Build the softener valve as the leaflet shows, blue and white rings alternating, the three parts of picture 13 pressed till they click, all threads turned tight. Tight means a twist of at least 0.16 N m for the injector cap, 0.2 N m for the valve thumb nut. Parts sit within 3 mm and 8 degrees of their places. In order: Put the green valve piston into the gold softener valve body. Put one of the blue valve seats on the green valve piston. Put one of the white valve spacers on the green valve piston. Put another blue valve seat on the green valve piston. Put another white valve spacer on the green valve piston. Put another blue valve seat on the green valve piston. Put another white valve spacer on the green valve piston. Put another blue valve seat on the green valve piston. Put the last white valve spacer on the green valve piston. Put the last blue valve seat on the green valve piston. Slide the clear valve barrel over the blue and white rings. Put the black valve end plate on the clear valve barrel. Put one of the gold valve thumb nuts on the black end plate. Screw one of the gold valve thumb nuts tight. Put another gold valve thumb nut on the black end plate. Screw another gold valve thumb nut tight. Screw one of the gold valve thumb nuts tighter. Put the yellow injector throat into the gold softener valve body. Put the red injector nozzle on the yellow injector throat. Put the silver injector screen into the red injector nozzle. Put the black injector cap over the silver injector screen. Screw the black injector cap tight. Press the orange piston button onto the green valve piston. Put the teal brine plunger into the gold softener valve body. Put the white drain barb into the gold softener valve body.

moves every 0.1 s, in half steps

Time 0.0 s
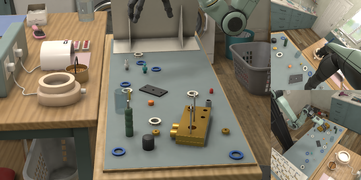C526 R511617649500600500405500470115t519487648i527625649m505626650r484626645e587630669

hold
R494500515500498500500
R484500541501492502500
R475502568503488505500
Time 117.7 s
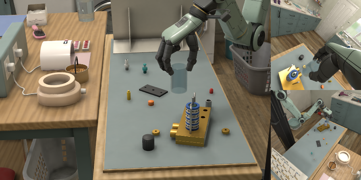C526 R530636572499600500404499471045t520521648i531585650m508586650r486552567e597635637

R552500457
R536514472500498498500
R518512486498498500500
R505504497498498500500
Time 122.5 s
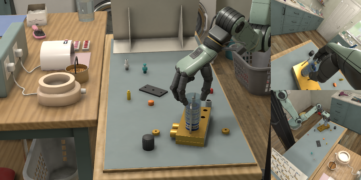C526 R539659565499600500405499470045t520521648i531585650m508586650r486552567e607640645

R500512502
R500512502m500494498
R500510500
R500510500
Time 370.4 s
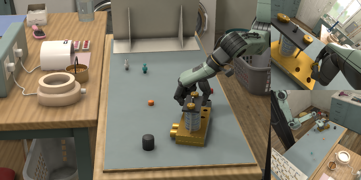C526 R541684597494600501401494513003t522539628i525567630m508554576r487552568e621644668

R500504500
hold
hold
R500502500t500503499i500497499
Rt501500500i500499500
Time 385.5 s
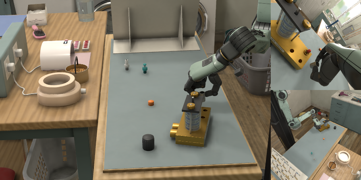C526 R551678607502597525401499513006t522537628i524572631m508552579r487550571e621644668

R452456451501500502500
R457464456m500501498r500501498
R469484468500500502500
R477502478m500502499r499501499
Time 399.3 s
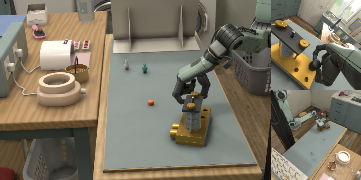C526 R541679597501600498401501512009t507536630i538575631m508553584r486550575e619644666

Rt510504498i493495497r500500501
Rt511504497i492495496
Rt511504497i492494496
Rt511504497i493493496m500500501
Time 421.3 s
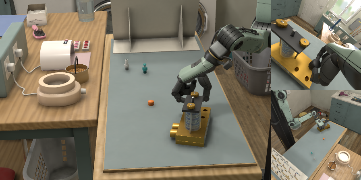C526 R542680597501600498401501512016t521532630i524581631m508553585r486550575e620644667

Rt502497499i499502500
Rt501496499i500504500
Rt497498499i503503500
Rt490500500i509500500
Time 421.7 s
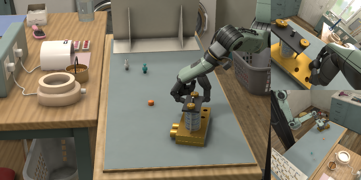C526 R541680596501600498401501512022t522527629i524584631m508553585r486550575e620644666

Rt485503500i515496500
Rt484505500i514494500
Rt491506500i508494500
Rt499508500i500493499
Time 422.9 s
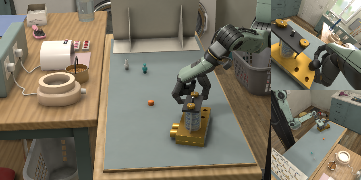C526 R542680597501600498401501512012t512534630i532579631m508553585r486550575e620644667

Rt511505496i493493496
Rt510505496i494492496
Rt508506496i497491497
Rt503497499i498501500
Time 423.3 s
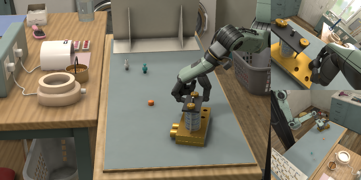C526 R542680597501600498401501512016t521531630i523581631m508553585r486550575e620644667

Rt502496499i500504500
Rt500497499i502504500
Rt494499500i507502500
Rt487501500i513498500
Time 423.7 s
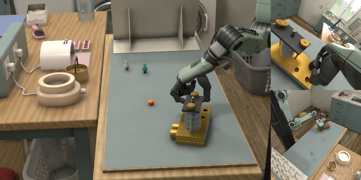C526 R541680596501600498401501512022t521527629i526585631m508553585r486550575e620644666

Rt483504500i515494500
Rt487506500i510493500
Rt496507499i503493499
Rt503509499i497491498
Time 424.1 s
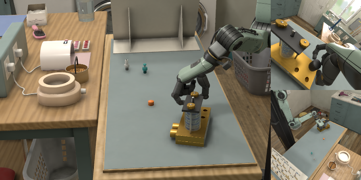C526 R541680597501600498401501512014t504532630i540578631m508553585r486550575e620644666

Rt507510498i495490497
Rt507507499i495493498
Rt507505499
R500502500t508505498i494495497
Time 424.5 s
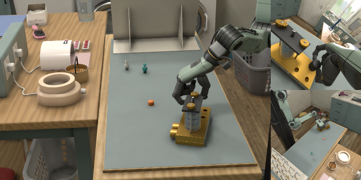C526 R541680597501600498401501512009t507536630i538574631m508553585r486550575e620644666

Rt509504498i493495497
Rt511504497i492495496
Rt511504497i492495496
Rt511504496i492493496
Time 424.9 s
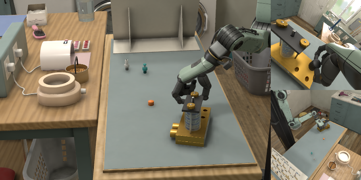C526 R542680597501600498401501512013t514534630i531580631m508553585r486550575e620644667

Rt510505496i494492496
Rt508506497i496491497
Rt503497499i497499499
Rt502497499i499503500
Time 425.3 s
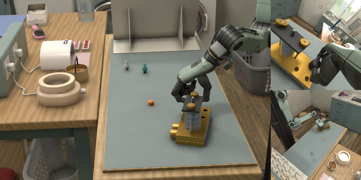C526 R542680597501600498401501512017t522530630i523581631m508553585r486550575e620644667

Rt501497499i500504500
Rt497498499i504503500
Rt489500500i510499500
Rt484503500i515495500
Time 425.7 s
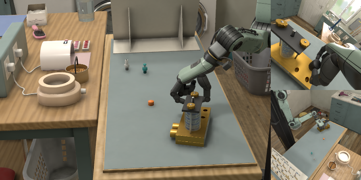C526 R541680596501600498401501512022t518527629i528584631m508553585r486550575e620644666

Rt485505500i513494500
Rt492506500i506494500
Rt500508499i499492498
Rt506510498i495490497
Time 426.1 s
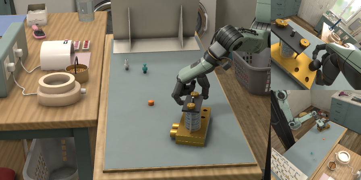C526 R541680597501600498401501512011t504534629i540576630m508553585r486550575e620644666

Rt508508499
Ri495494498
Rt508505498i494494497
Rt509505498i493495497
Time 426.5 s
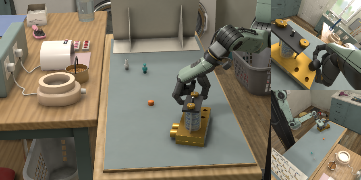C526 R541680597501600498401501512010t507535630i538575631m508553585r486550575e620644666

Rt510504498i493495497
Rt511504497i492495496
Rt512504497i493493497
Rt511505496i493492496
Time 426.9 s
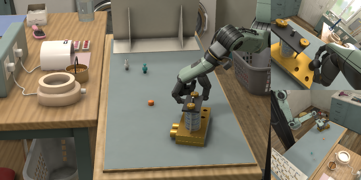C526 R542680597501600498401501512014t515534630i529581631m508553585r486550575e620644667

Rt510506496
Rt505498498i496499499
Rt503497499i499501500
Rt501496499i499504500
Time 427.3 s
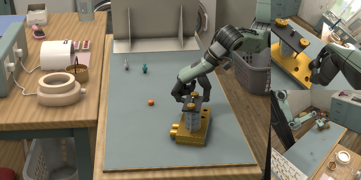C526 R542681597501600498401501512019t522529630i523582631m508553585r486550575e620644667

Rt499498500i502503500
Rt492500500i508501500
Rt486502500i514497500
Rt484505500i515494500
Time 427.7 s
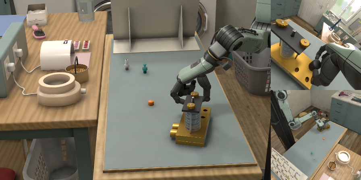C526 R541680596501600498401501512021t514528630i532583631m508553585r486550575e620644666

Rt489506499i509493499
Rt497507499i501493499
Rt504509499i496491498
Rt507510498i495491497
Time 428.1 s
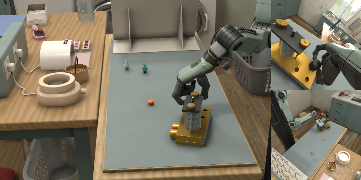C526 R541680596501600498401501512009t505536629i539575630m508553585r486550575e620644666

Rt507506499i496493498
Rt507505499i495494498
Rt508504498i493495497
Rt510504498i493495497
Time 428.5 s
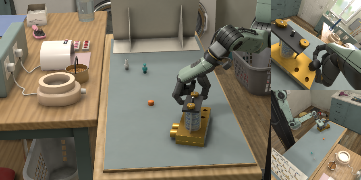C526 R541680597501600498401501512010t508536630i537576631m508553585r486550575e620644666

R500502500t511504497i493495496
Rt511504497i492494496
Rt511504497i492493496
Rt510505496i494491496
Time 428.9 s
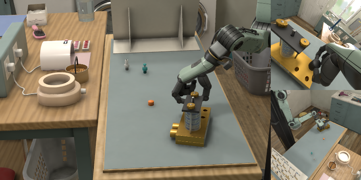C526 R542680597501600498401501512014t516533630i529581632m508553585r486550575e620644667

Ri497491496
Rt503498499i498500499
Rt502496499i499503500
Rt500496499i500504500
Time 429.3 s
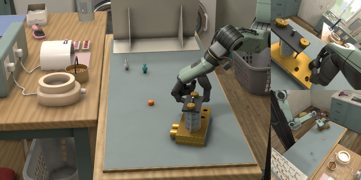C526 R542681597501600498401501512019t522529630i523582631m508553585r486550575e620644667

Rt495498500i505502500
Rt488501500i512499500
Rt484504500i516495500
Rt486505500i512494500
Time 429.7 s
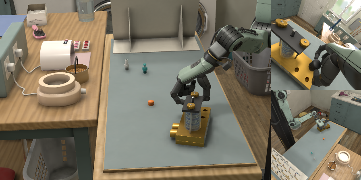C526 R541681597501600498401501512020t511529629i536582631m508553585r486550575e620644666

Rt494507499i504493499
Rt502509499i498492498
Rt506510498i494490497
Rt507507499
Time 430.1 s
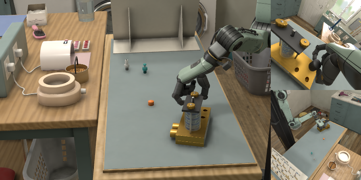C526 R541681597501600498401501512009t506536629i539575630m508553585r486550575e620644666

Rt507506499
Rt508505498i494494497
Rt509505498i493495497
Rt511504498i493495497
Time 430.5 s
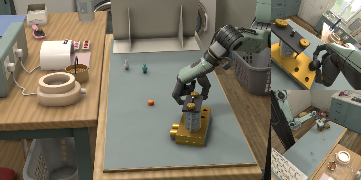C526 R541680597501600498401501512010t508535630i536577631m508553585r486550575e620644666

Rt512504497i493494496
Rt512504497i492493497
Rt511505496i493492496
Rt509506496i495491496
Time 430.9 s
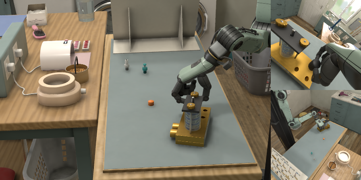C526 R542680597501600498401501512015t519532631i526581631m508553585r486550575e620644667

Rt504498498i497499499
Rt502497499i499502500
Rt501496499i500504500
Rt498498500i503503500
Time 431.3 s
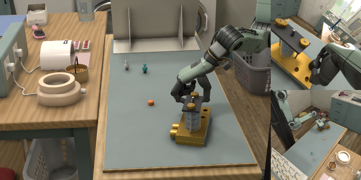C526 R541681597501600498401501512021t522528629i523583631m508553585r486550575e620644667

Rt491500500i509500500
Rt485502500i515496500
Rt484505500i514494500
Rt491506500i508494500
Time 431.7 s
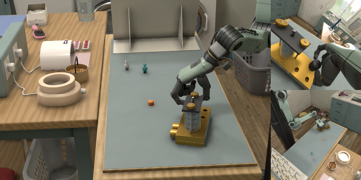C526 R541681597501600498401501512018t507530630i538581631m508553585r486550575e620644666

Rt499508499i500492499
Rt505510498i495490497
Rt506510498i494491497
Rt507506499
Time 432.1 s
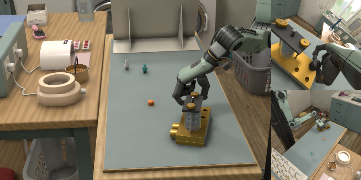C526 R541681596501600498401501512008t506537629i539574630m508553585r486550575e620644666

Rt508505498i495494497
Rt509504498i494495497
R500502500t510504498i493495497
Rt511504497i492495496
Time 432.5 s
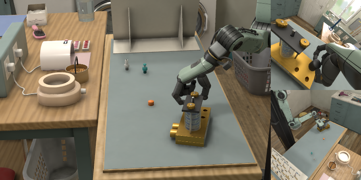C526 R542680597501600498401501512010t509535630i536577631m508553585r486550575e620644667

Rt511504497i492494496
Rt510504497i492492496
Rt509505496i494491496
Rt508506496
